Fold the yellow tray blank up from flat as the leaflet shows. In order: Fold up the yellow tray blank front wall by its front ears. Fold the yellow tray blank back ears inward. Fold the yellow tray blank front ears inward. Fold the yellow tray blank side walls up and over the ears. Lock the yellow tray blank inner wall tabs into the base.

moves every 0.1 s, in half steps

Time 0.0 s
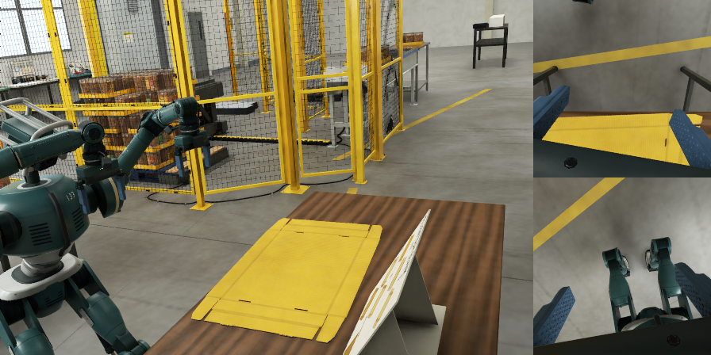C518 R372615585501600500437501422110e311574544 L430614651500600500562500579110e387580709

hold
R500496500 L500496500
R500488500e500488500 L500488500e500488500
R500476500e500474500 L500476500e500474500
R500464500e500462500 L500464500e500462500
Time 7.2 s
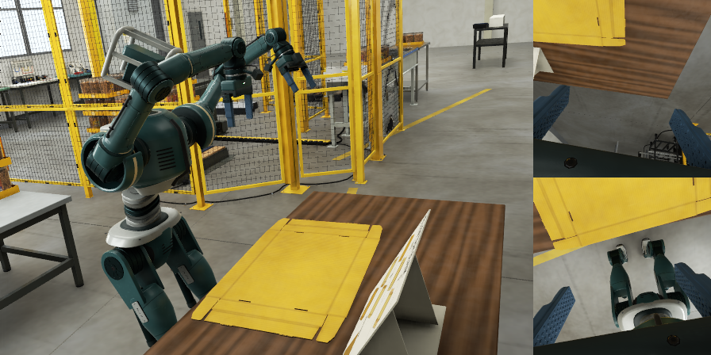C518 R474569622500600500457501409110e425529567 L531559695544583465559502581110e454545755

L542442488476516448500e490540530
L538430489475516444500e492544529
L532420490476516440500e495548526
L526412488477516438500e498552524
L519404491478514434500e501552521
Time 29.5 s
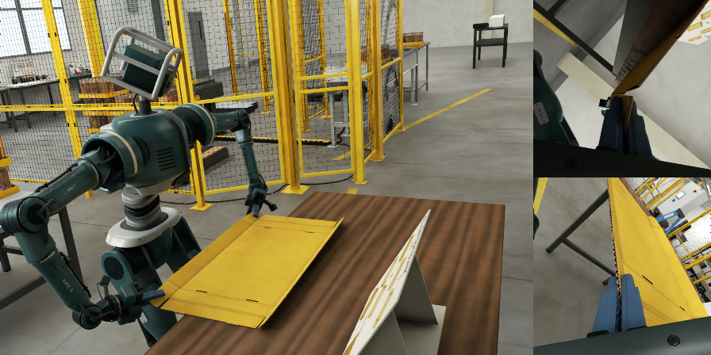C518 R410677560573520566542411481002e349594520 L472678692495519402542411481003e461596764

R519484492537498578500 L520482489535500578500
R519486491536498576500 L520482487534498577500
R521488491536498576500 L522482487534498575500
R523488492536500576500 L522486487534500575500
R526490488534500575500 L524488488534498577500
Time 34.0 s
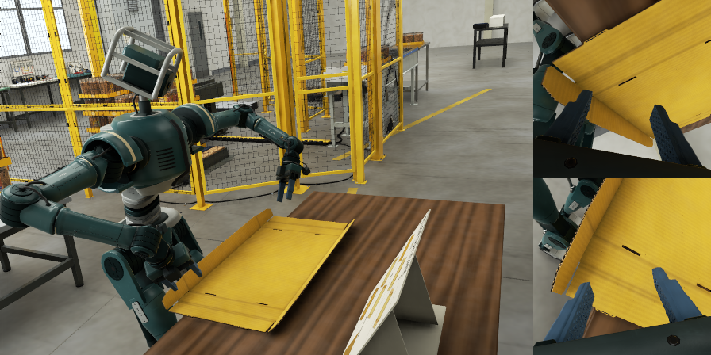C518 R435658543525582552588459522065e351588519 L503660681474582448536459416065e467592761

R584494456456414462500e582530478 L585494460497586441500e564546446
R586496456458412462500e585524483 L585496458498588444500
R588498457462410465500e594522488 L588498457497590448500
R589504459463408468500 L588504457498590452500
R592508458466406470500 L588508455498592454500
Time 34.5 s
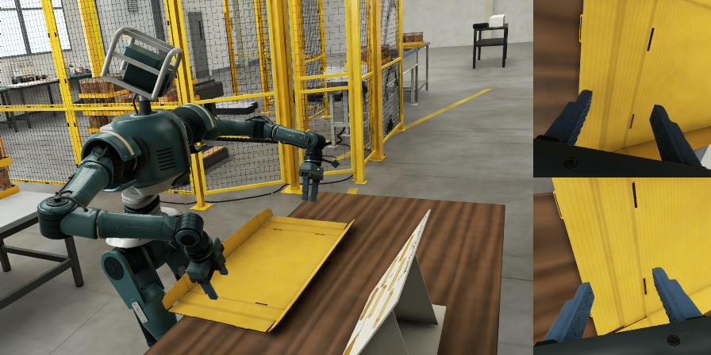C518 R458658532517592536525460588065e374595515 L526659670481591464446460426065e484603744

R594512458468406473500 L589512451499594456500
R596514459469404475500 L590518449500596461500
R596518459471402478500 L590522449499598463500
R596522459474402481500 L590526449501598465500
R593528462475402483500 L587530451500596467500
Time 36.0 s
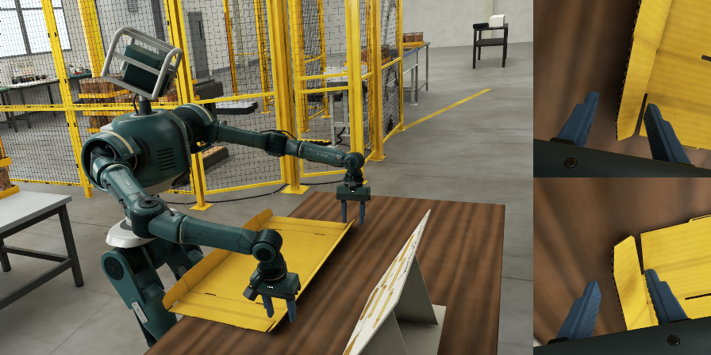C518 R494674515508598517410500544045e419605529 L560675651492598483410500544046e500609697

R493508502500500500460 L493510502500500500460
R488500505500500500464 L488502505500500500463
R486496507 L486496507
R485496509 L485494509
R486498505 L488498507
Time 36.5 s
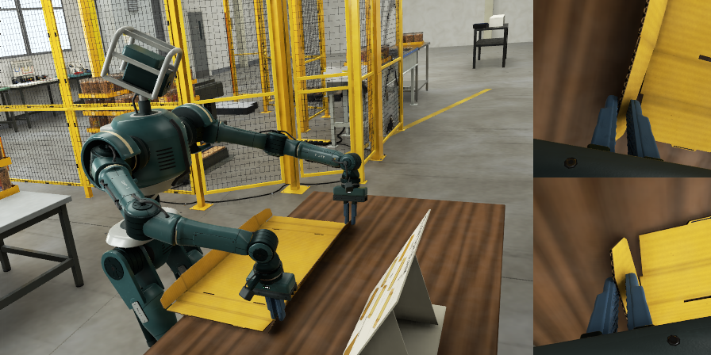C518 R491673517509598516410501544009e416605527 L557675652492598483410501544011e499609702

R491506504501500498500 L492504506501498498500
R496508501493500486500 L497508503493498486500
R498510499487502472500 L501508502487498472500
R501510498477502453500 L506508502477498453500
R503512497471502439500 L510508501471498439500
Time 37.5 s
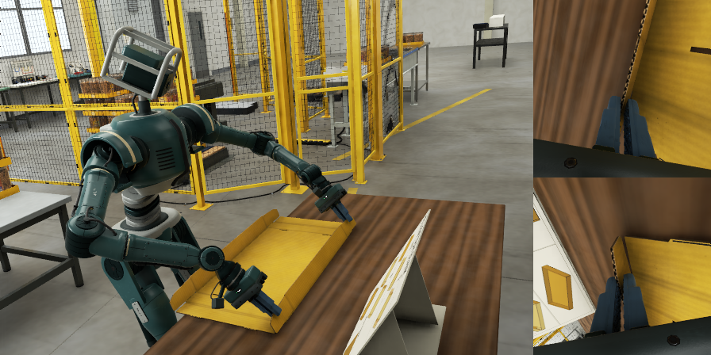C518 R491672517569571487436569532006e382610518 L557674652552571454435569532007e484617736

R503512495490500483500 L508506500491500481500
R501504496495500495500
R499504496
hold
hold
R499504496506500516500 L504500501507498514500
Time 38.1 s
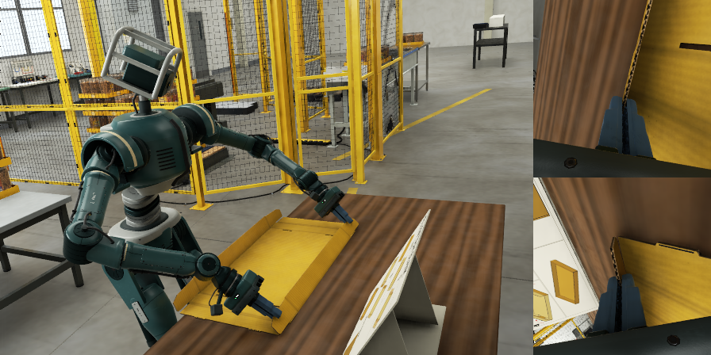C518 R492674517577562483444578528003e380613519 L558676652559563450443577529003e482619737

R499502496516500535500 L504498501514498533500
R500500492520502549500 L504496501521498545500
R498502491523502556500e564474502 L502498501527498555500
R496502493525502562500e581488513 L502500501530500560500
R493504494527500563500 L499502502530500560500
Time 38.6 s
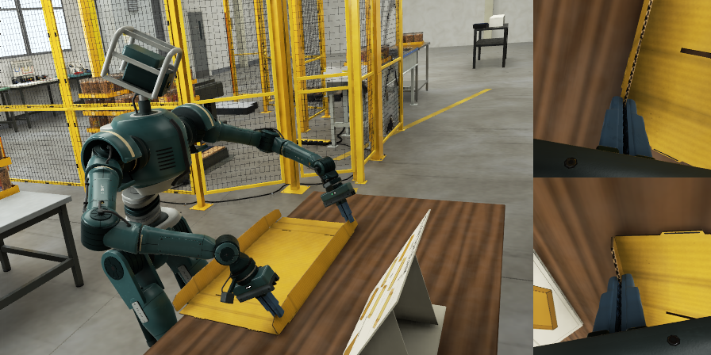C518 R493672517546589499419543541002e395605519 L559674652528589465418542540002e492611725

R493506494524500558500 L499504502527500555500
R493510494521498553500 L497508503524502550500
R488510499516508541500 L490510506517492538500
R478512507508526523500 L479510509509474521500
R467514516502550509500 L466510512504450509500
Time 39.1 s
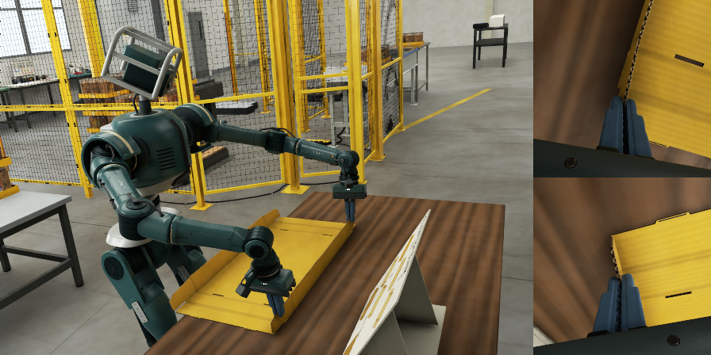C518 R492672517514598516415504553002e412604524 L558673652497598480406504535002e499608707

R459514529501574504500 L454510511501426504500
R461512537503588505500 L448510503501412504500
R470512544503592505500 L448508493500406506500
R481512549503594503500 L451508481498404506500
R493512552503594503500 L456510470499404504500
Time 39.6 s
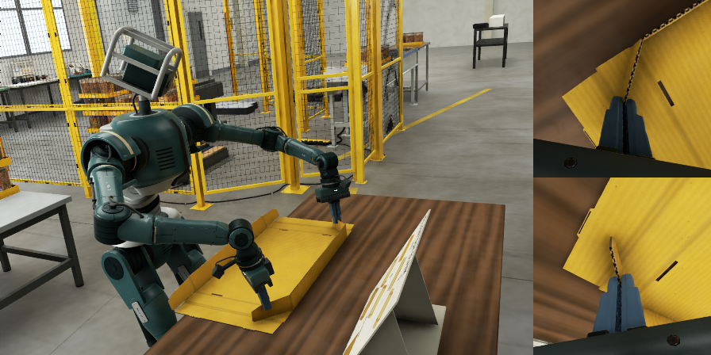C518 R485672527522598503475503597002e400603519 L545674652510598482408502461003e495609721

R505512553504596501500 L461510461498404506500
R517512554504596501500 L467510452497406505500
R528512553504594501500 L475510446498406506500
R537512549504594501500 L485510440499406504500
R545512543504594501500e572516542 L494512436497406503500
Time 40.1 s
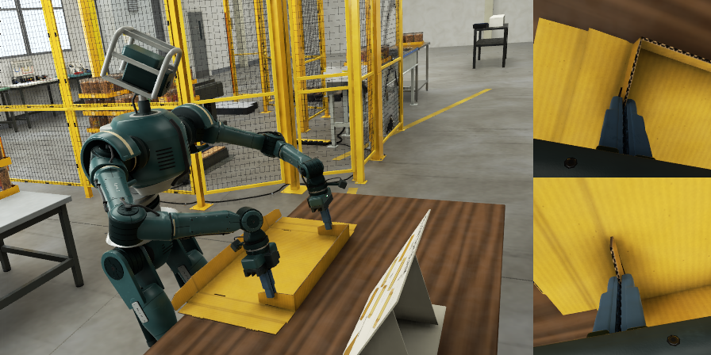C518 R488672538519597488550501587002e409607524 L538673642520598493462501408002e496613712

R552512538504594499500e576514549 L500512436497406505500
R558512532504594499500 L509512436497408505500
R562510523504594499500 L516512438497408505500
R556510517504584499500 L519514445497418505500
R544510507502566499500 L517514457497438503500
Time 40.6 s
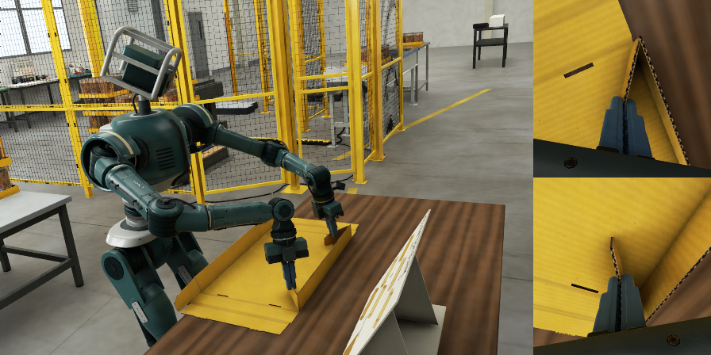C518 R503672546504598479599499513002e429609538 L542673626519598511551499414002e497615687

R530510504502542499500 L511514472497462503500
L503514482497484503500
hold
hold
hold
hold
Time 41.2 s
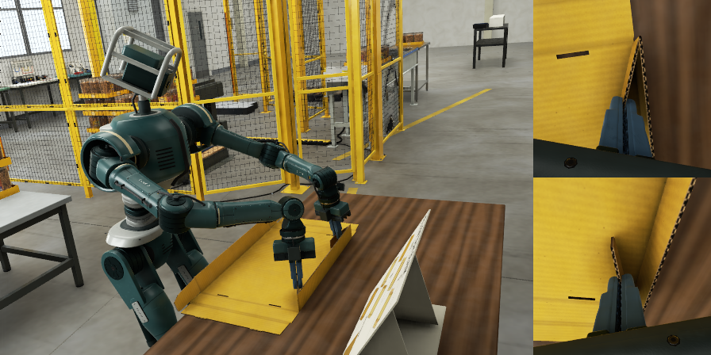C518 R506672546501598479600498493002e433609543 L544673623517598513567498426002e496614680

R498510501501484502540 L493514496498518501540
R491510502501468502540 L489514503498534501540
R479510501499452502540 L491506518500550500540
R470502496500442500540 L488498530500560500540
R458500487500440500540 L490498547500562500540
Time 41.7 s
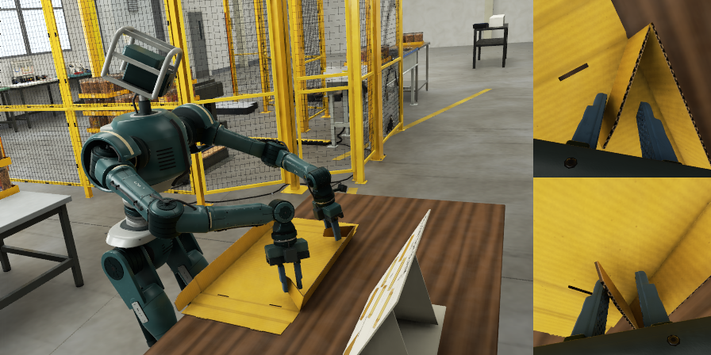C518 R501673546507598480596499530034e427610537 L541674627520598506535499406039e497616690

R451500475502444501540 L494498561500556500536
R449496460505458503500 L503494569498542506500
R453486452509476506500 L511484567497526510500
R464454457514504508500 L511454554496496515500
R465426474516532508500 L499428543495468519500
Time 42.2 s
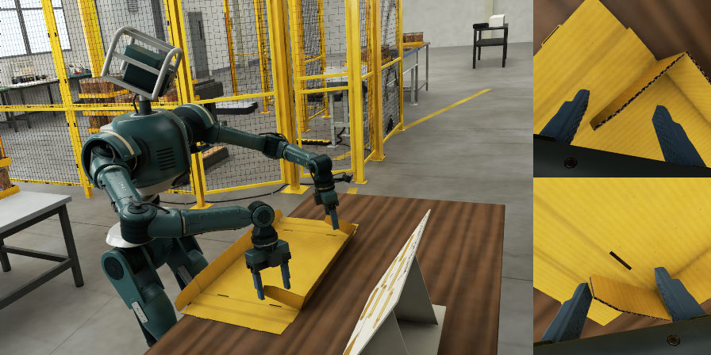C518 R489667536507599490588498548070e413606526 L542668643512599500515498401070e497613708

R433434489519558507500 L468434560495442519500
R390462500517574507500 L434460586495426517500
R368484513511576505500 L411484596496426514500
R363496524507568504500 L399496593499434510500
R368508531505554503500e390486477 L395508584500446506500
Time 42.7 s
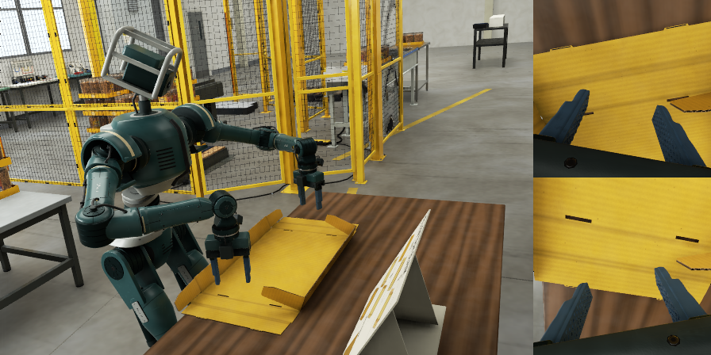C518 R460659539501600499599499490070e391603517 L522661665501600500568499427070e490611730

R371514534503546503500e392478484 L392514579501454502500
R372520539502542501500e396476493 L390518579501458502500
R376522540502538501500e401474501 L394522573499462502500
R400526534501530502500 L413528556499468502500
R434528524501522502500 L438530538501478502500
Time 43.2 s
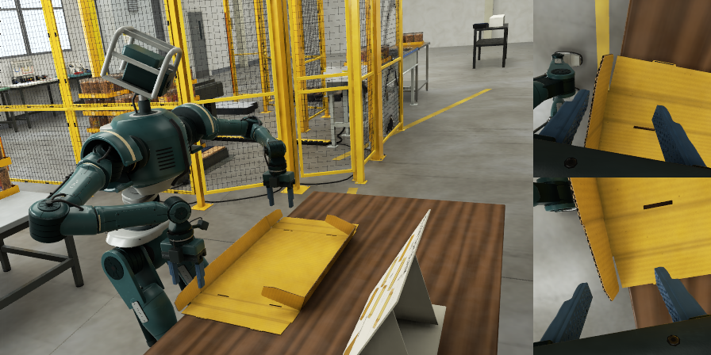C518 R431664548501600499591499458070e365597516 L497666683501600500588499453070e474603753

R468522512 L470522519501488502500
R489510503500504500500 L490508506
hold
R500500500
R502504501500500500460 L500506500500500500460
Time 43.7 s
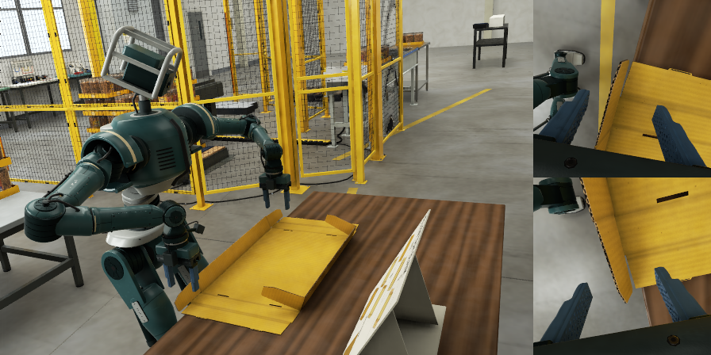C518 R428667549500600499589499455070e362596516 L495668684500600500590500456070e472601755

R502522499502500501460 L500524500500502500460
R502540499501498502460 L500542500499502502460
R501542498501498502460 L500542500499500502460
R501530498500500500460 L502532501500500500460
R502516499501500498461 L503516497498500499460
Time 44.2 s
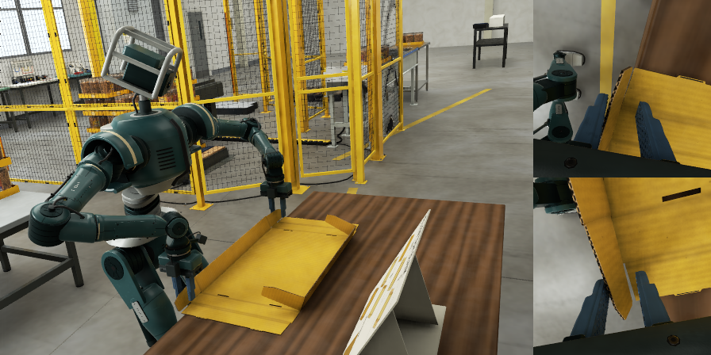C518 R428674549499600500590501456030e364599516 L495676684499600500590501455032e472604754

R507504498 L507504496
R512498495 L510498494
R514496495500498500500 L512498495500502500500
R514498495500488500500 L512498493500512500500
R518500494500474500500 L517498490500526500500
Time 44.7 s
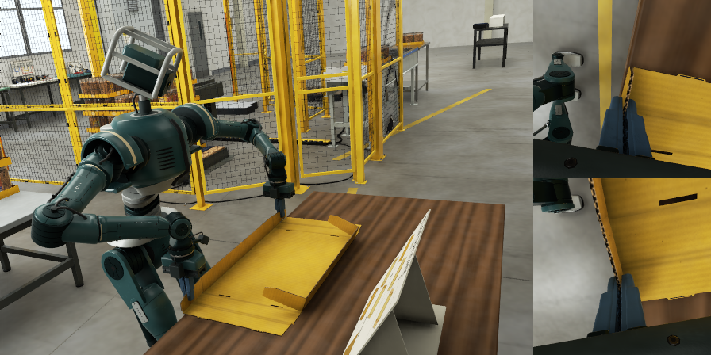C518 R431674548500600500591500459002e366600516 L497676683500600499588500452002e473605753

R535500493500446500500 L529500477500554500500
R552502491502418501500 L538502465500580500500
R563502498502404501500e558516499 L540502451498594499500
R564502507502404499500e564514500 L536500443498596499500e538520450
R566502517502404499500 L526500439496598499500
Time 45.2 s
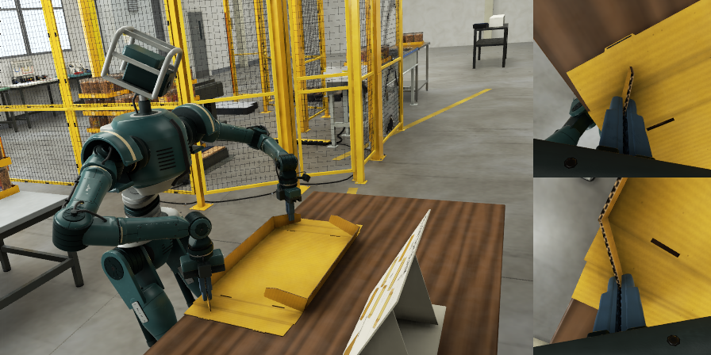C518 R445675546499600501594500535002e377603516 L507676672498600500529501404002e481611744

R562502524502404499500 L519502435496598499500
R555502533502404499500 L509502434496596499500
R551502540502404499500 L501500434496596499500
R544502547502404499500 L492500438496596499500
R534502550502404499500 L482500442494596498500
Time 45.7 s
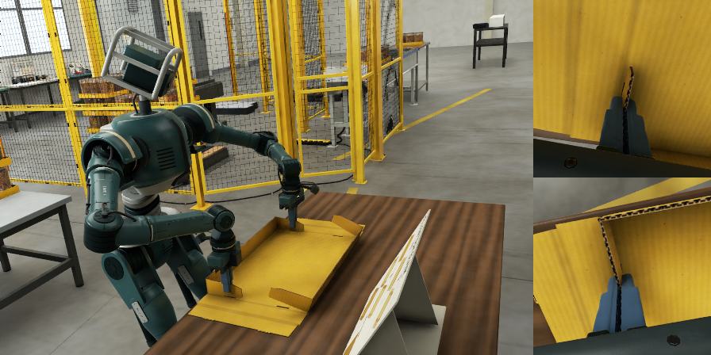C518 R458675556498600501532500595002e394607519 L508676657498600502444500417002e489615729

R521500553502406499500e544500512 L471500447494594500500
R511500554502406499500e539496510 L463500453494594500500
R498500555504404499500 L456500464496594501500
R490500553504408499500 L453500473494592500500
R484500545504424499500 L457500484496576501500
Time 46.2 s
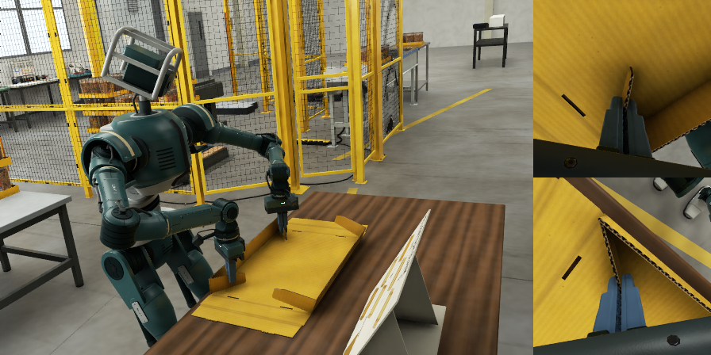C518 R459675569498600500450499587002e403607521 L498676648499600502401499487002e492615722

R485500533504444499500 L465500491496556501500
R491500520504470501500 L479500494495530503500
hold
L495500495
R501500504502502499500
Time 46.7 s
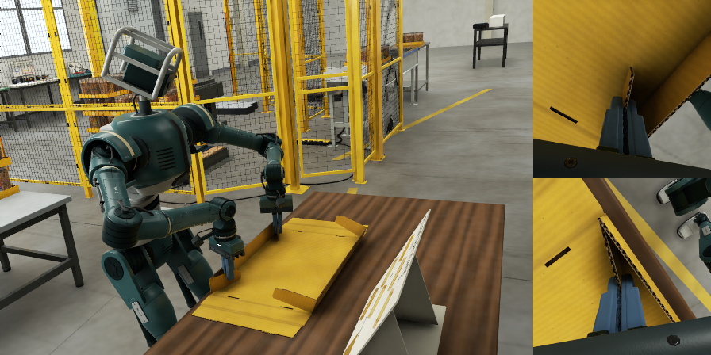C518 R457675571498600500434498575002e404607522 L494676648499600503400499507002e492615722

hold
hold
R506500500502516499540 L503500495495486503540
R510500492502530501540 L512500495496470501540
R515500481502548501540 L525500498498452501540
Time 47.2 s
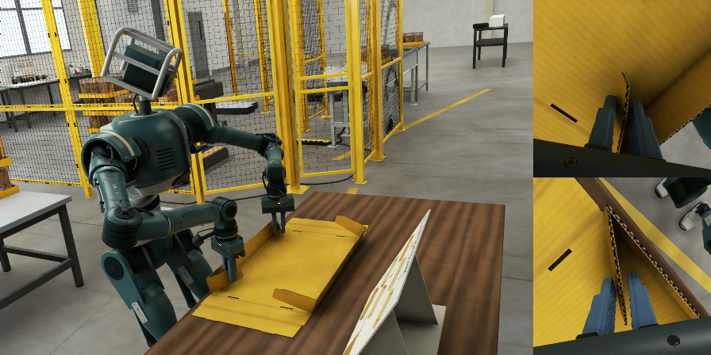C518 R459675571498600501445498583020e404607522 L496676647499600501400499493020e492615722

R520502470500558500540 L538500504499442502540e501494502
R522502454500560500540 L553502512500440500540e501492504
R522502442499556502540 L561500520500446500540
R509498434498544501538 L559498534500458500538
R495490433498530499500 L552490545500470500500
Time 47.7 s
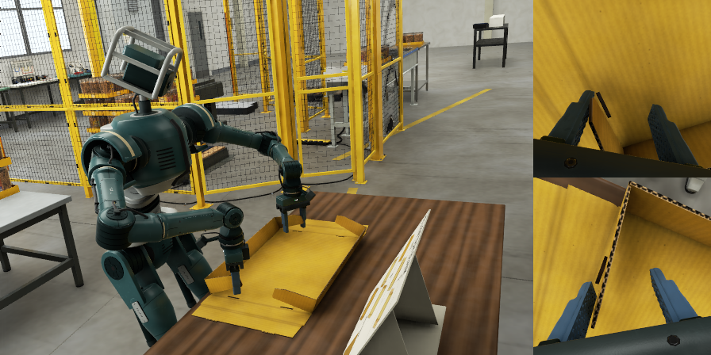C518 R463675559498600501487499599060e400607521 L509676651498600500413499451060e492614724

R489460447500508500500 L535462540500492500500
R490434460500486500500 L522434533501514498500
R493438447496458499500 L537436539501542496500
R499462419494436498500 L563462552503564495500
R508488392495420503500 L590488559505580495500
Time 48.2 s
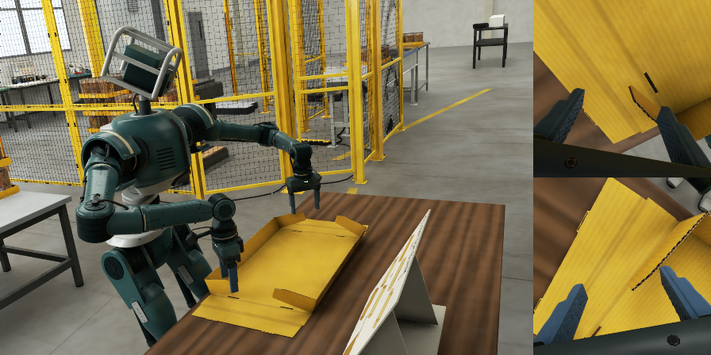C518 R460663543499600499466501594080e392600517 L520664662500600501404501471080e491606731

R512510383495416505500 L600510561507584498500
R518536385494416507500e508492500 L603536558509584498500
R519556397494424509500e521506506 L593556549511576499500
R517570426494442507500e527520509 L570572533509558498500
R512576456495462505500e526526511 L543574517507538498500
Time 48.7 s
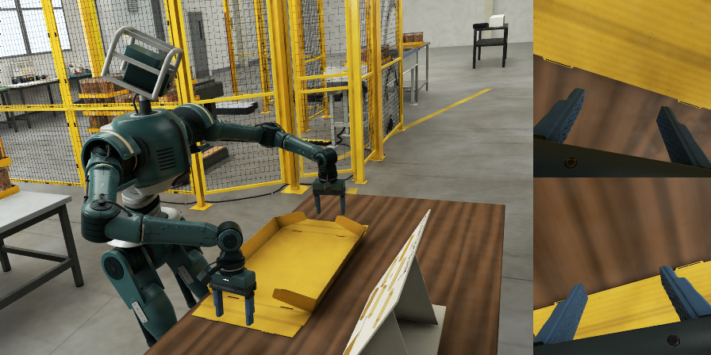C518 R465674515495600492413500550080e394600517 L545676676503600508408500540080e493606727

R505558481498480501500 L517558507505520497500
R503536495 L506536500
R500516500 L500518500
R499512502
R499512502499500502500
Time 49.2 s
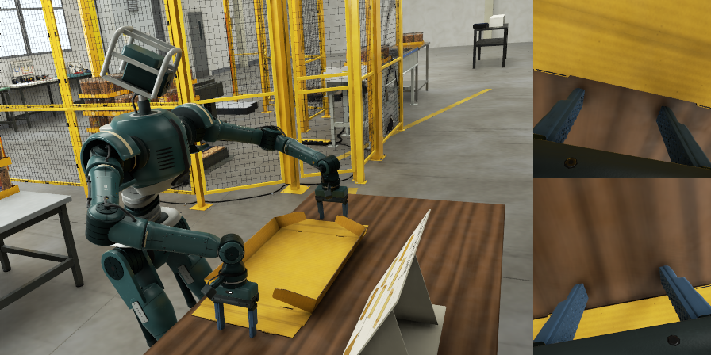C518 R465680513496600491410500544080e396602518 L546680677504599509411499545080e494609724

hold
R499512504 L499514498
R502506509497500503500 L496508491
R506502518 L492502481503500497500
R511502528 L487502472
R513504530 L485504469
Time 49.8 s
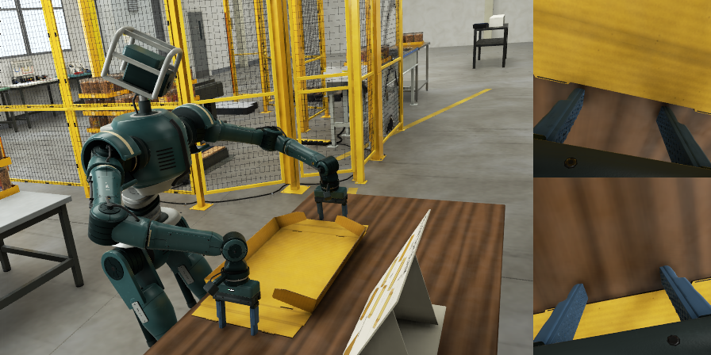C518 R466680515495599489411500545080e398603519 L545680674505599511411500546080e494609723

R509504521 L491504481
hold
R506504516502498501500
hold
hold
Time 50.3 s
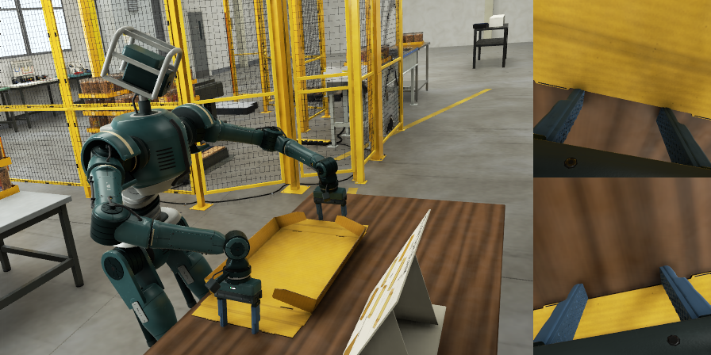C518 R466679516494599487411500545080e399603519 L545680673506599513411500545080e494609723

R507492514 L493492486
R505482512 L495484488
R501492502507498496500 L499492496491498502500
R497510497512498495500 L501510502488498505500
R499518502512500495500 L499518498488498505500
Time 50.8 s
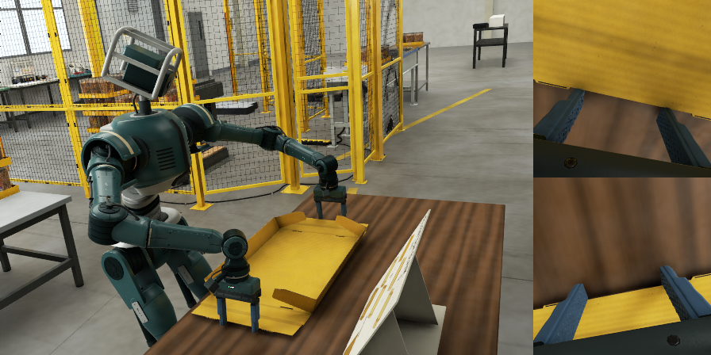C518 R466679516496600491410500544080e397602518 L545680674504600509411500545080e494609724

R506512510509500496500 L495512488491500504500
R507494514507500496500 L493494486493500504500
R507482514507498498500 L493482486493500504500
R509472515509498496500 L494472484491500504500
R508468517512498495500 L494468482489500503500
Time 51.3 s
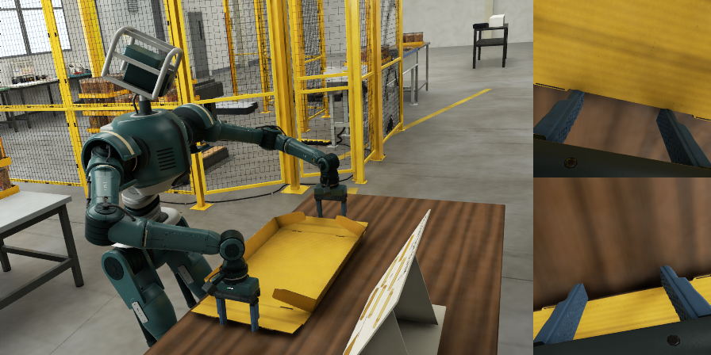C518 R467677516498600496411500545080e395602518 L544678673501600504411499545080e493608726

R509470519 L493468480
R510470523 L490468477
R512470526 L488470474
R513472528 L489472472
R515478531 L487480470
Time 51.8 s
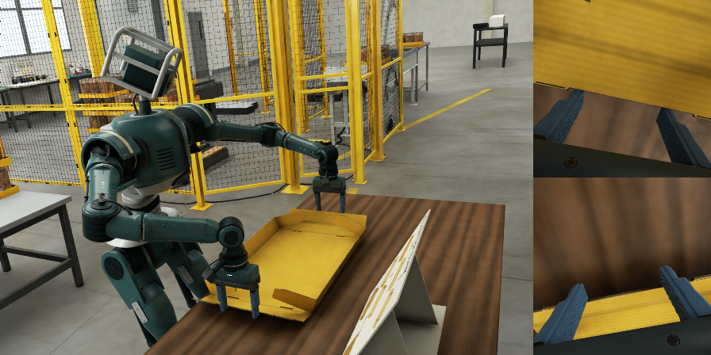C518 R468669519499600499411500545080e395599517 L543670670500600502411500545080e494606726

R516486533 L486486467
R513494528 L487494472
hold
hold
hold
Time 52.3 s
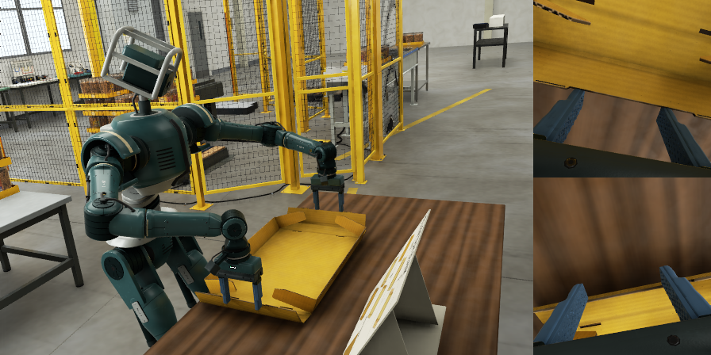C518 R470667522500600499411500545080e396599517 L542667667500600501411500545080e494605725

hold
R513504528 L487504472
R523506547 L478506451495500503500
R528514559511498497500 L471514439488500505500
R524522552520498493500 L474522448481498509500
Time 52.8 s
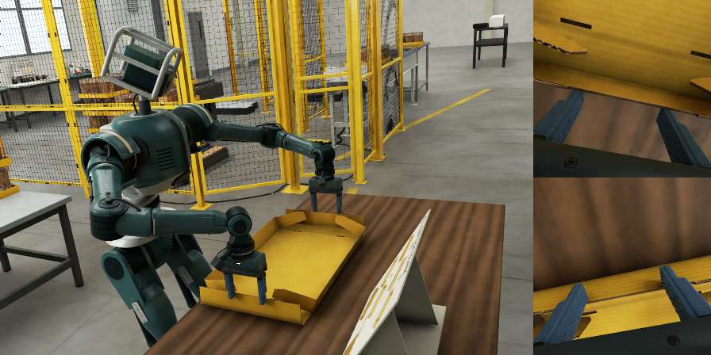C518 R473667529501600502411500545080e399600519 L538668660499600498411500545080e495607722

R509528521526500488500 L489526479474500512500
R494530492528498487500 L506530510472500513500
R487534478 L512536524
R491536481502500499500 L511536520496498501500
R493536486486500507500 L507536514512500493500
